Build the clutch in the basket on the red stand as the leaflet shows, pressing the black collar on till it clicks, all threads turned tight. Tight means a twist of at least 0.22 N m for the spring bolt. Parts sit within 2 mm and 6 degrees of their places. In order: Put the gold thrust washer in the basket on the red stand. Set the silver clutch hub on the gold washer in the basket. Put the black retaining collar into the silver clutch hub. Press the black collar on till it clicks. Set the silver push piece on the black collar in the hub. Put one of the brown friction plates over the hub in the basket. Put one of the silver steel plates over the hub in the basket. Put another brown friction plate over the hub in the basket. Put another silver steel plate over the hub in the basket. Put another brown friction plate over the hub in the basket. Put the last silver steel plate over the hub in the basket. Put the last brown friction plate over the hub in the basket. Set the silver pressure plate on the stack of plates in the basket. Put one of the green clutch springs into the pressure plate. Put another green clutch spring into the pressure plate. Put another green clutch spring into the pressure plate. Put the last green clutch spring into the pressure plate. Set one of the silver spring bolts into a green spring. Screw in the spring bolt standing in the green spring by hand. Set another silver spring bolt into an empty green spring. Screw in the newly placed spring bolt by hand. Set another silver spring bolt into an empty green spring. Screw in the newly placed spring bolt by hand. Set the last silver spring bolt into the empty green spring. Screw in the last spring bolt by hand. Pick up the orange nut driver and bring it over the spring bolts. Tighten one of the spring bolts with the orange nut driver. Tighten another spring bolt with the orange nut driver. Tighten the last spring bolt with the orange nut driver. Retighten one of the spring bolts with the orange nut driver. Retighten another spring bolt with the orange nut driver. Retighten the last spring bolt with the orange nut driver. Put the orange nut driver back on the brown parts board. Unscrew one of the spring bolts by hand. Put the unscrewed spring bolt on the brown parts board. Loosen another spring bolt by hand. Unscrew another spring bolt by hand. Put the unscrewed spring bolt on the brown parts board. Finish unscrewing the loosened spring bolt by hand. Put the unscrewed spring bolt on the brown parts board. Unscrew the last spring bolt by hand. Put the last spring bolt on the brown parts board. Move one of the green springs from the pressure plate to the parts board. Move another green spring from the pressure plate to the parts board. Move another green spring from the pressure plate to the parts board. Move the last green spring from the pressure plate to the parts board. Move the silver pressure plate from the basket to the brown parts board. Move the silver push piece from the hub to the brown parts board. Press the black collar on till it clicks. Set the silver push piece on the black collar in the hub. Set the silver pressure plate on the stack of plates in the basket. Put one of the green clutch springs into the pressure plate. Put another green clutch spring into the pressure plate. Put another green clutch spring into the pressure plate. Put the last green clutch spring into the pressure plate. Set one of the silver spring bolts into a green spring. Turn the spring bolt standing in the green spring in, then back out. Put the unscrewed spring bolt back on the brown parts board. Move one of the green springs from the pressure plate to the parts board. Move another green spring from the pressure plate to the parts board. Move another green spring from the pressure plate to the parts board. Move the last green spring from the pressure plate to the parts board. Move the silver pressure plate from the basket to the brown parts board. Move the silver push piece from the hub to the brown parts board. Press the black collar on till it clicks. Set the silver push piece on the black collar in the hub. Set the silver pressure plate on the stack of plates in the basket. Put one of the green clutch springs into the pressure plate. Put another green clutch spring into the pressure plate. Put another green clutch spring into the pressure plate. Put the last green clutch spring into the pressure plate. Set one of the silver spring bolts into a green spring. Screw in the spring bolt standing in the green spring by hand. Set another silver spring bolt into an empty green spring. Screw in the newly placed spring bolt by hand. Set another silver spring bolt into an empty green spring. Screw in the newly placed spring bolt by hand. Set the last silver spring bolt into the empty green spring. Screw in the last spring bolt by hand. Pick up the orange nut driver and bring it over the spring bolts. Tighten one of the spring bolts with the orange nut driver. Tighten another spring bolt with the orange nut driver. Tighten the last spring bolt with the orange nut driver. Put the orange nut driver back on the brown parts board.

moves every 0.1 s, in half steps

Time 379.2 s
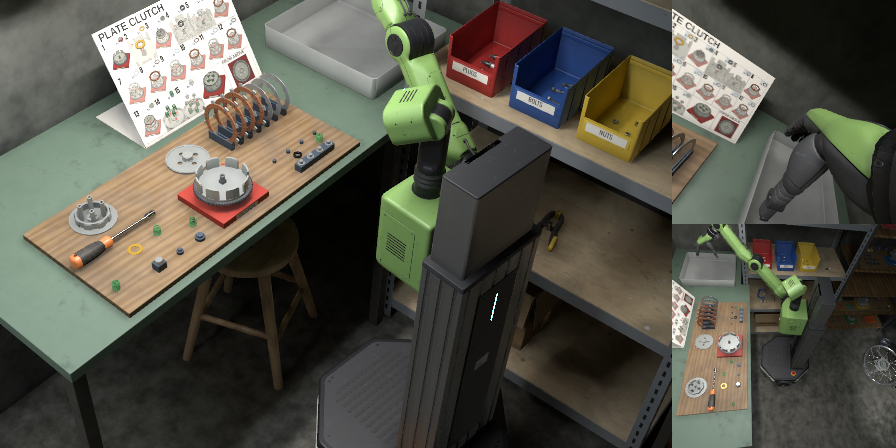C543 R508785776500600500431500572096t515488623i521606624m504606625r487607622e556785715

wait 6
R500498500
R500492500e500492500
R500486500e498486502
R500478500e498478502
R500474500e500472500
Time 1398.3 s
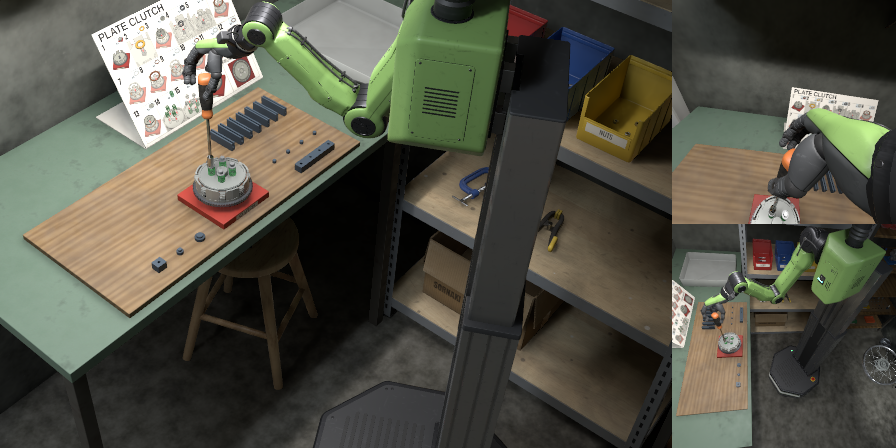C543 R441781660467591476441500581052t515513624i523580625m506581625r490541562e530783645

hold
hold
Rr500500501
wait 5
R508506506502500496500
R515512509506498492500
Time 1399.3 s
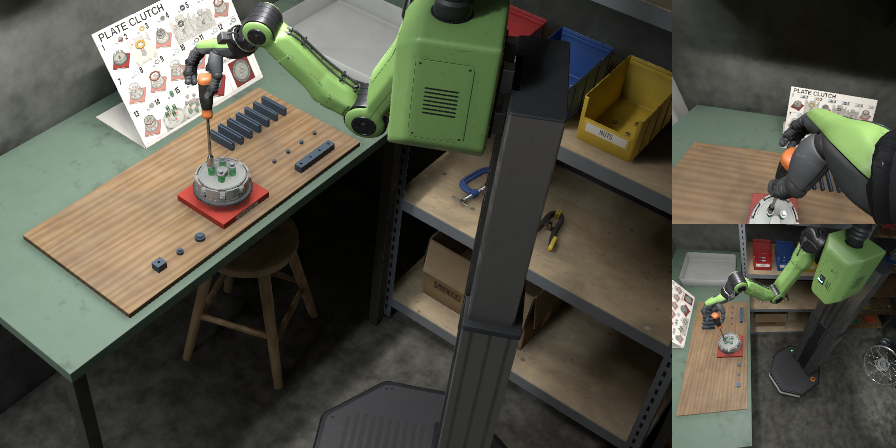C543 R442782660468592477441500581053t515513624i523580625m506581625r490540566e530783645

R512510507509490487500
R504504504513480483500
R498500500517474481500
R496500498517472483500
R498500498517470483500
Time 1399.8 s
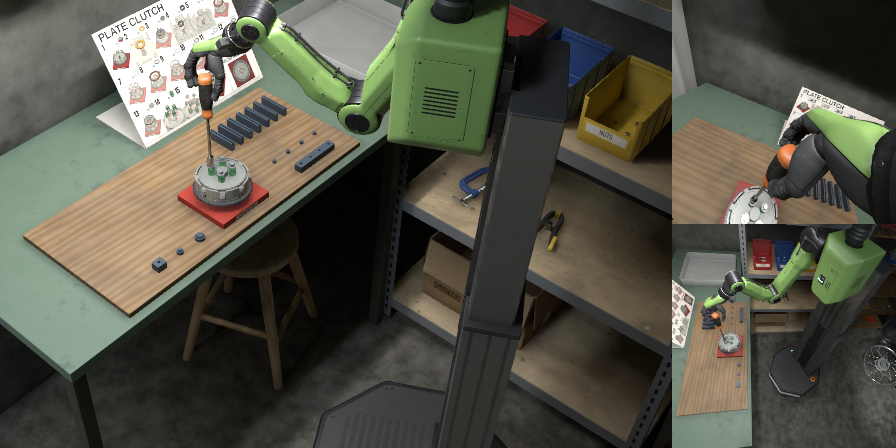C543 R443783661486598485426500568053t515513624i523580625m506581625r490540566e527782646

R500500498519470485500
R500500498519468487500
R500500498519468487500
R498500496519468489500
R498500496520468491500
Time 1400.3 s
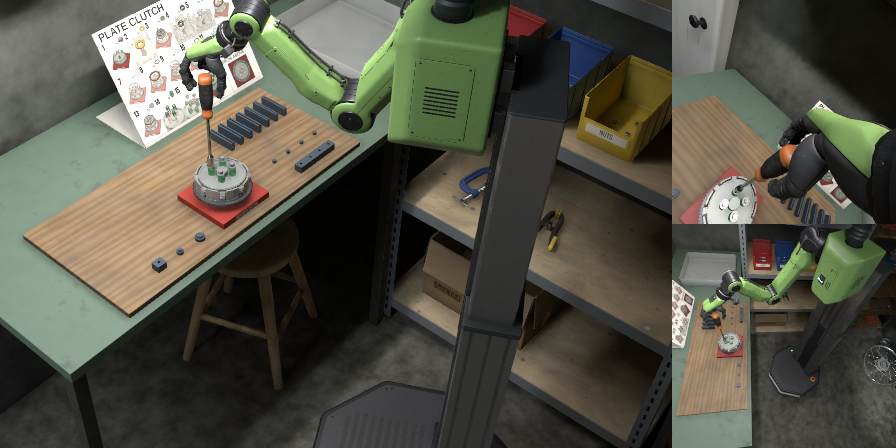C543 R444783661499600500410499544053t515513624i523580625m506581625r490540566e523781645

R498500496520468491500
R500500496520468493500
R500500494520468493500
R500502494520468495500t500505500i501496500m500496500
R500500494520468497500m500495500
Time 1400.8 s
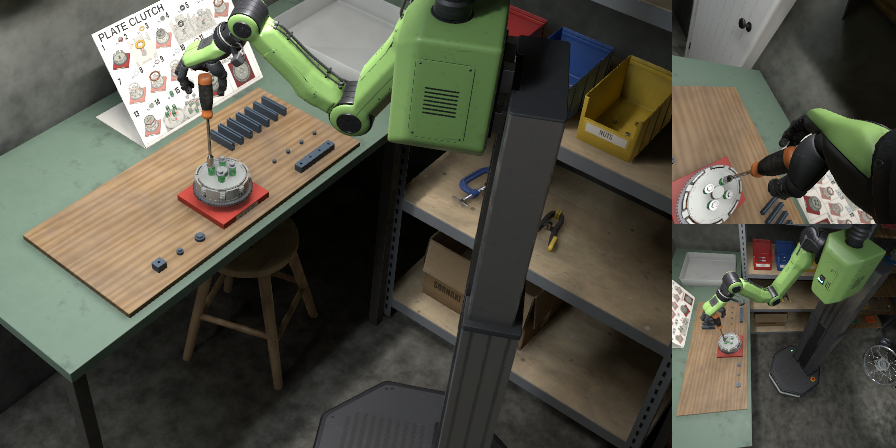C543 R444783661503598518401500516049t515515624i524578625m506579625r490540566e522781643

R502502496522468497500t500501500i500500501m500500501
R502500496522468499500t501509499i499496500m500496499r500500499
R502500496522468501500t500502500i500498500m500498500r501500500
R502502494524470501500t501508499i500495499m500494499r500500499
R502502496524470503500t500497500i500501500m500500501r500500501
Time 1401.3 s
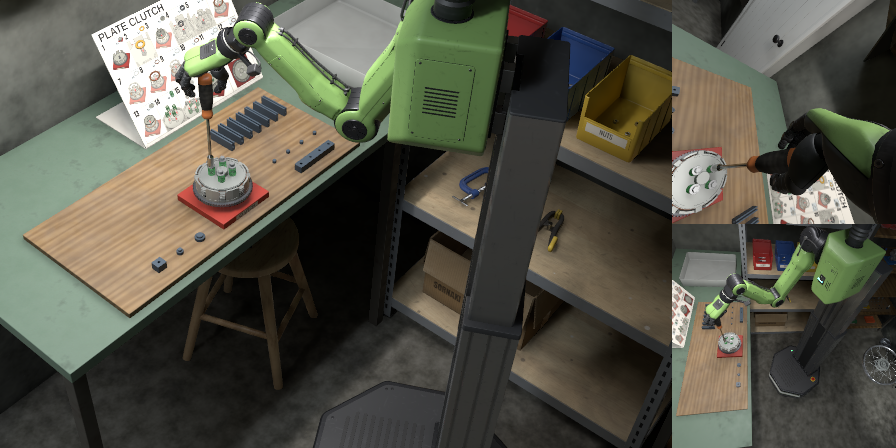C543 R444784661495592538401500488037t516522624i524574625m506574625r490540565e525783640

R502502496524470505500i500501500m500501500
R504502496524472505500t499496501
R504502496524474507500m500501500
R504502496522476507500
R502502496518482507500
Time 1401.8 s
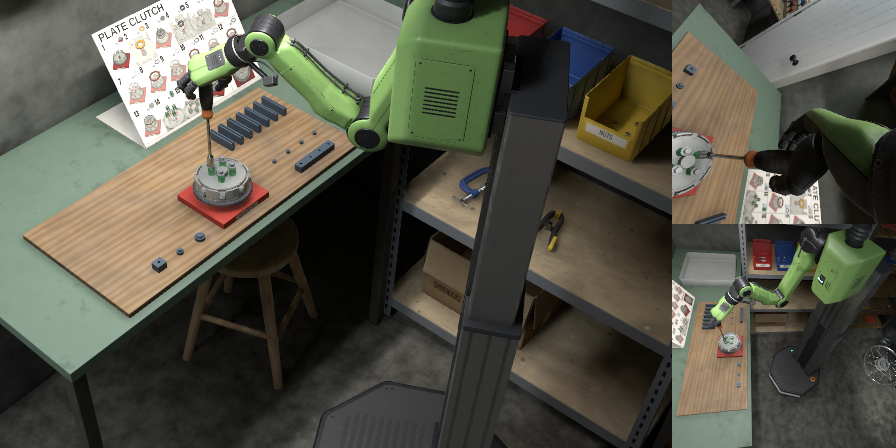C543 R444784661480582554406500465042t515518624i524575625m506576625r490540566e531786637

R502502498512490505500
hold
hold
R500500500500500500500
Rt500505500i500496500m500495500
hold
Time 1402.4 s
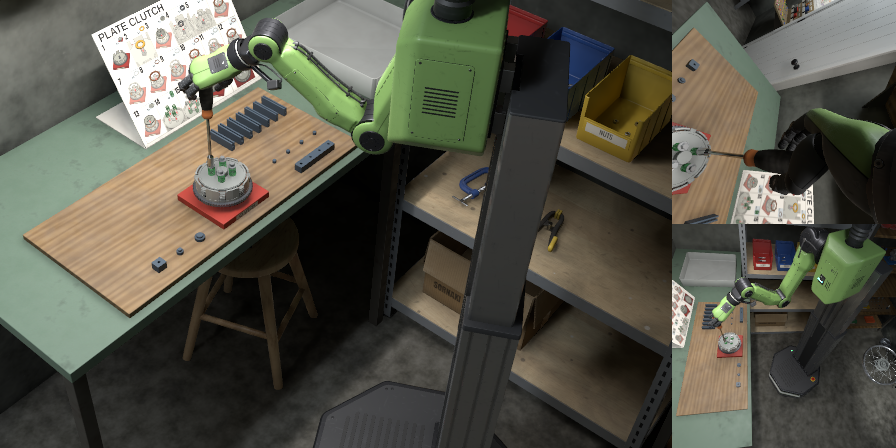C543 R444784661477579556407500462038t515520624i524573625m506573625r490540566e534787636

Rt500505500i500496500m500495500
Rt500504500i500496500m500495500
Rt500504500i500496500m500495500
Rt500504500i500496500m500495500
Rt500504500i500496500m500495500
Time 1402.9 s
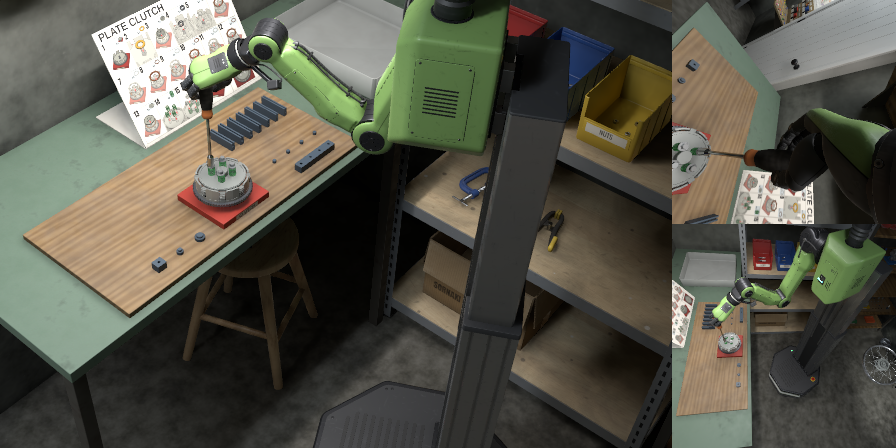C543 R444784661477579556407500463027t515525625i524568625m506566626r490540566e534787636

Rt500499500i500501500m500495500
Rt501507498i500498499m500497498r500500499
Rt502521494i499492498m499493496r500500497
Rt503532489i498486496m499488494
Rt502524492i498489497m499489496r500500497
Ri499488497r500500497
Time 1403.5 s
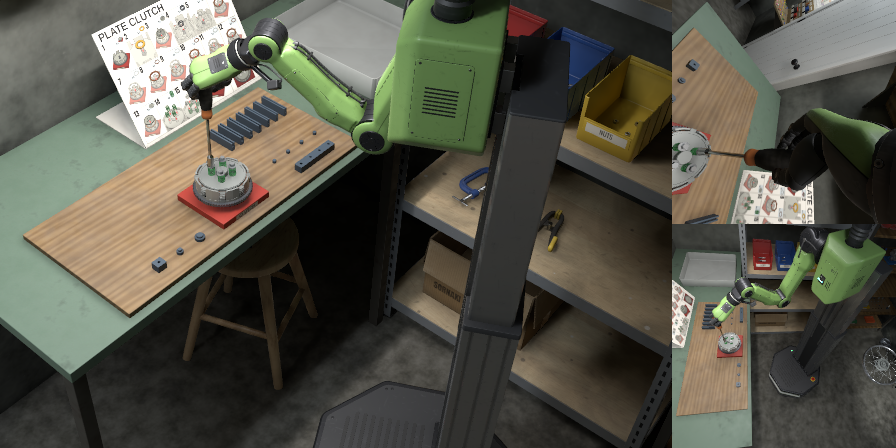C543 R444784661477580556407500463023t515528624i523568625m506565625r490540563e534787636

Rt502522493i499488497r500500497
Rr500500497
hold
Rt502524492i498487497m500488495r500501497
R500498500498502498500
R498498500496504498500t502525491i498486496r500501498
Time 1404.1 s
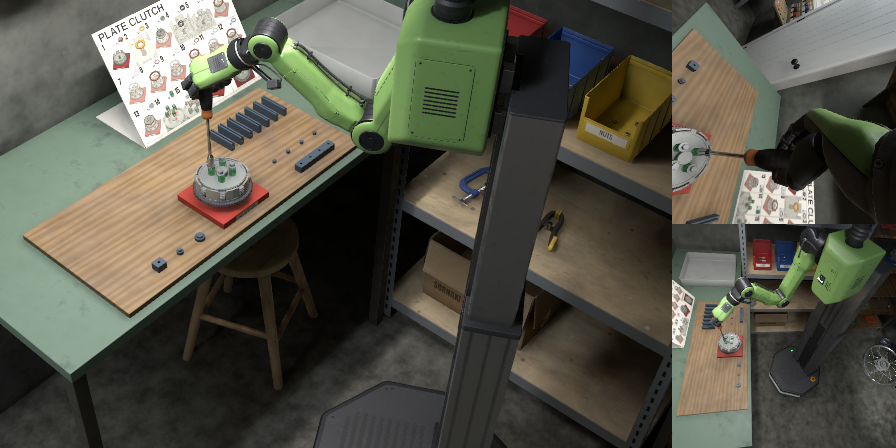C543 R444784660478580555407500463023t515528624i523568625m506565625r490541558e534787636

R498498498490508497500m500487495r500501498
R498498496482516493500
R498496496475522491500
R496496496474524493500
R496496494474526493500
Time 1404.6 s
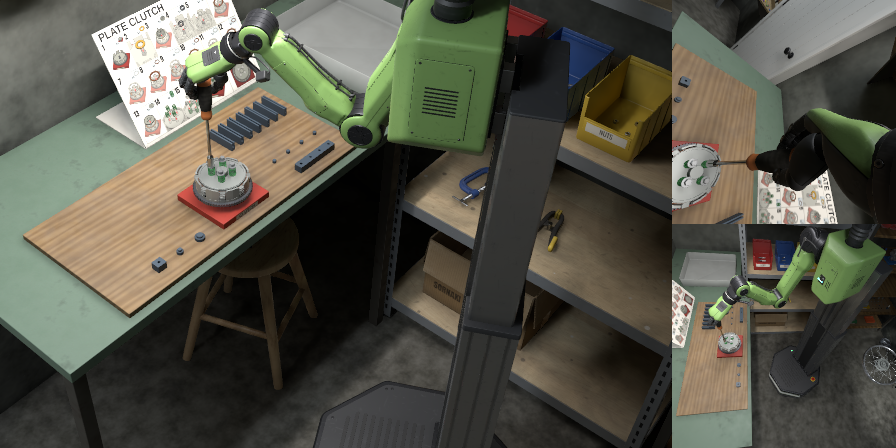C543 R444784659490590543402500479023t514528624i523567625m507564625r490542556e528784637

R498496492474528495500
R498496492474530497500
R500496492474530497500
R500496494476530499500
R498498496476532501500
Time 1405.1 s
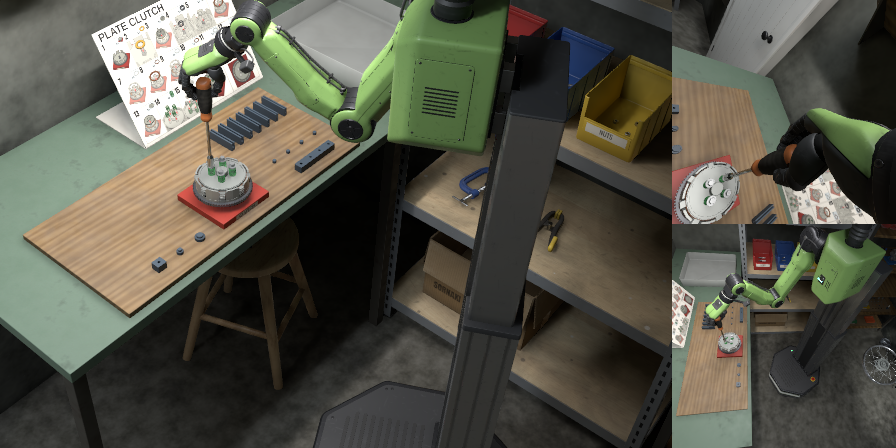C543 R444783657501597523400500505022t513528624i523567625m507564625r490542556e523782639

R498498498478532503500t504522493i499489497m499490496r500501500
R500498500478532503500
R500498500478532503500
R500498500478532505500
R500500502480532507500
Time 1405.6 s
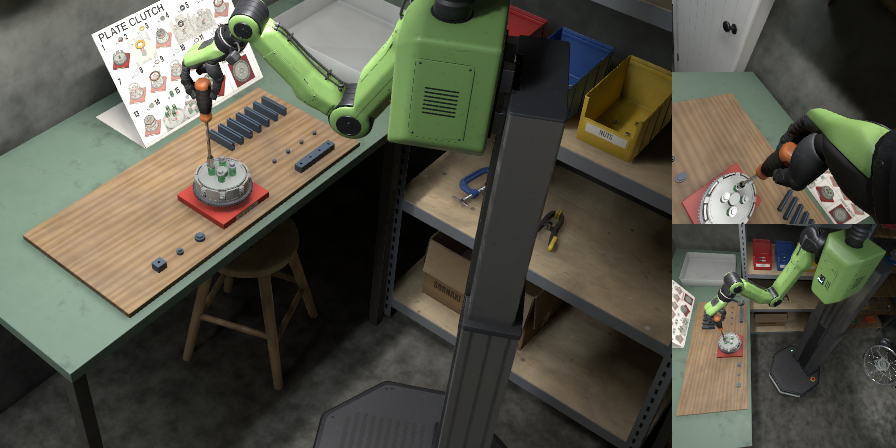C543 R444783657501600503406500534022t514528624i524567625m506564624r490543556e522781641

R502500502480534509500t505523492
R502500502480534509500
R502500500481532511500
R502500500481532513500
R502500500481532513500
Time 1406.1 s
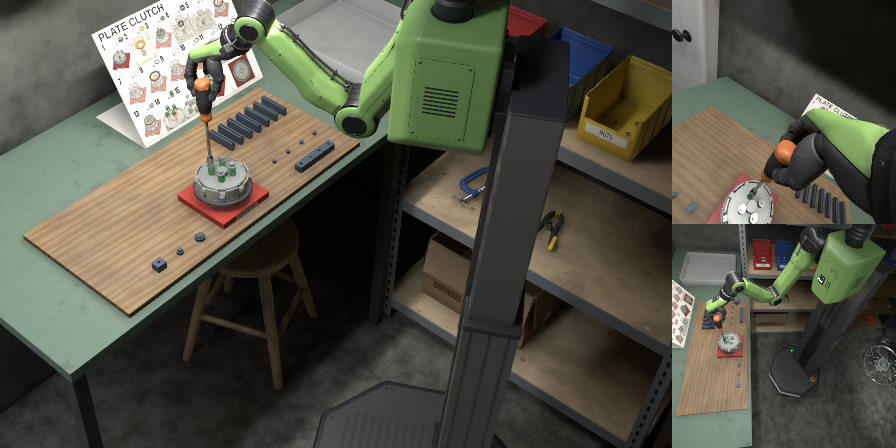C543 R444783658490599487420500560022t515528624i524567625m506564624r490543556e525782643

R502500502481530515500
R502500502481530517500
R504502500483528517500
R504502500483526519500i498488496m500491498
R504502498485520517500
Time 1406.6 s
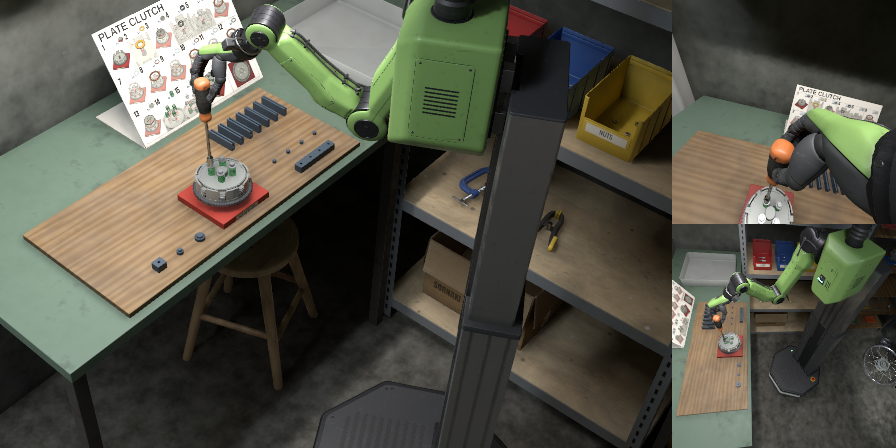C543 R444783658471593477437500578022t515528624i524567625m506564624r490543556e531784644

R502500498489514513500
R498500500494508506500
R492500506t504525491i498486495m500489496
R489500511502500498500
R489500513
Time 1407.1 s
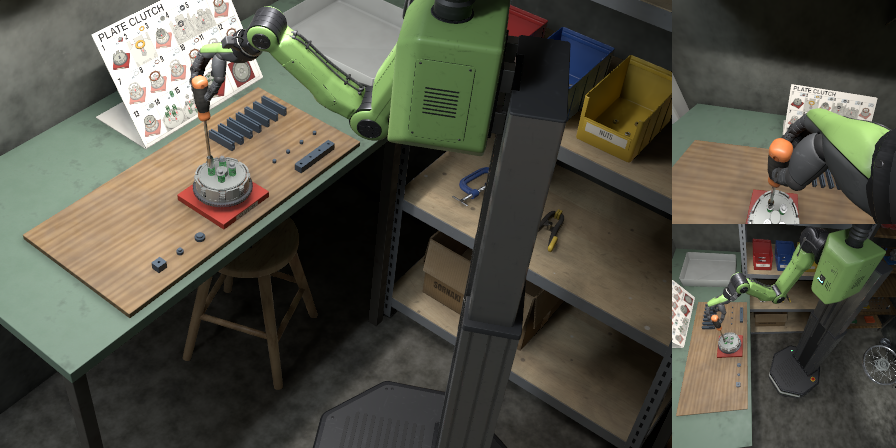C543 R443783659468592476441500580022t515528624i523567625m506564625r490543556e533785645

R490498509502500498500t502513496i499493498m500494498
Rt499500500i500499500m499500500
Rt499498500i500501500m500502500
R500500500t499498500i500503500m500503500
Rt500497500i500504500m500504500
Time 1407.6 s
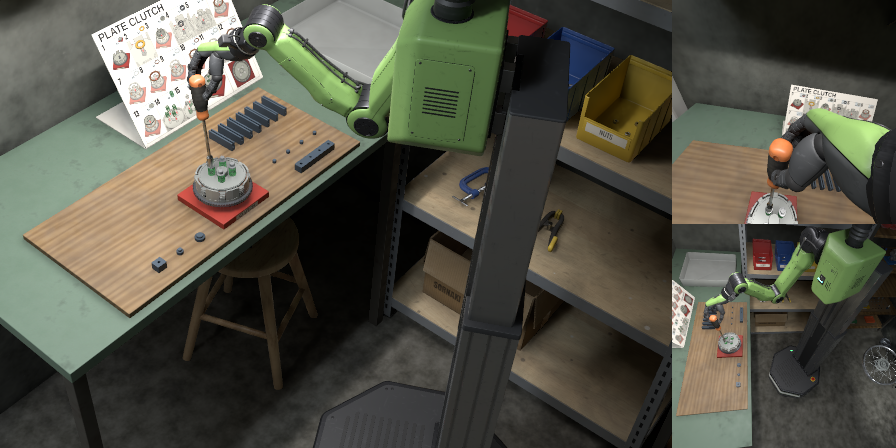C543 R442783660468592477441500581028t515525624i523570625m506566625r490543556e531784645

Rt500492500i500507500m500508500r500499502
Rt500488500i500511500m500513500r500499505
Ri500508500r500499505
Rr500499506
Rr500499505
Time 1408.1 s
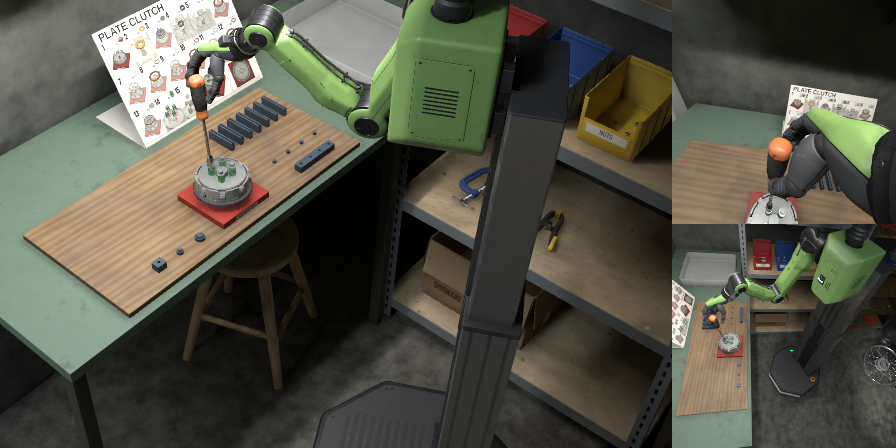C543 R442783660468592477441500581051t515514624i524580626m506580625r490541563e532784645

Rr500499504
Rr500499502
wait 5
R500498500502496498500
R498498498506492494500
R494500496509486489500
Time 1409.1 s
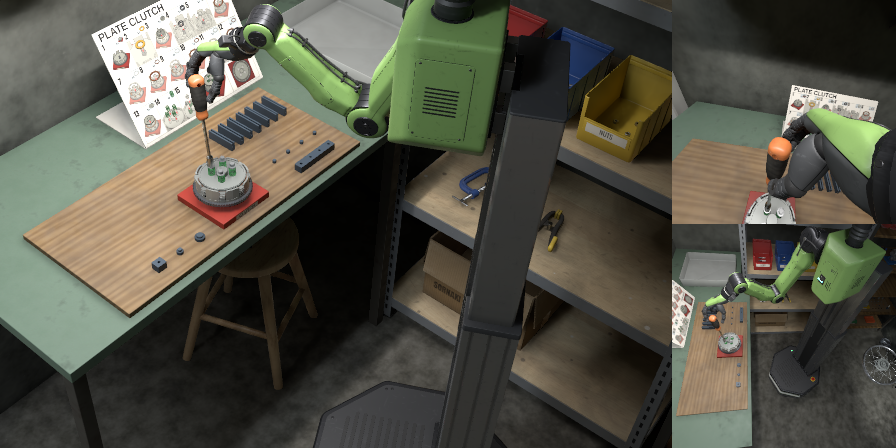C543 R442783660470593477439500579052t515513624i524580626m506580625r490540566e531784645

R492500496511480485500
R492500496515476483500
R492498496517472483500
R494500494517470485500
R494498494517470485500
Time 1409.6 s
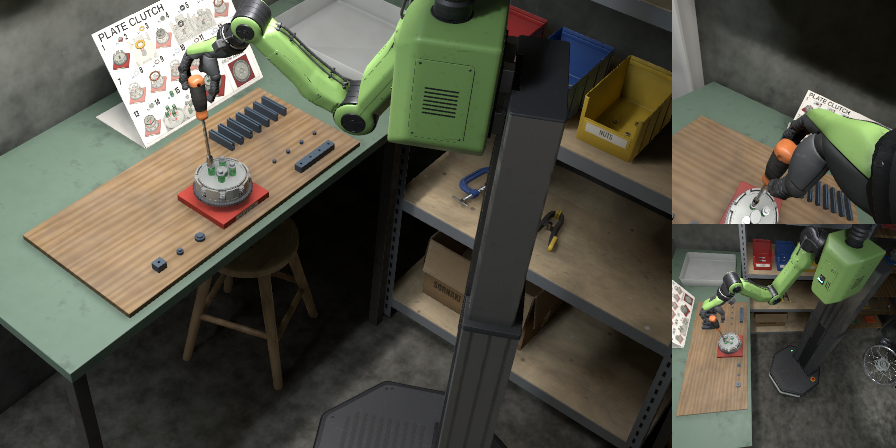C543 R441783660488598485423500564052t515513624i524580626m506580625r490540566e524781644

R494500494517470487500
R496498496517468489500
R498500496520468491500
R498500496520468491500
R498500496518468491500
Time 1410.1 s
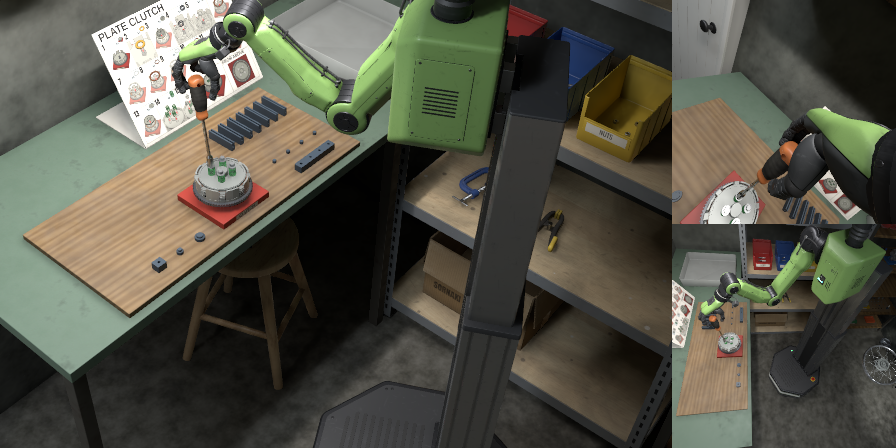C543 R440783659500600500408500540052t515513624i524580626m506580625r490540566e521780643

R500500494520468493500
R500500494520468495500
R500500496520468497500t500505500i500496500m500496500
R500500496520470497500i500497500m500498500
R502500496520470497500t501516498i500492499m500493499r500500498
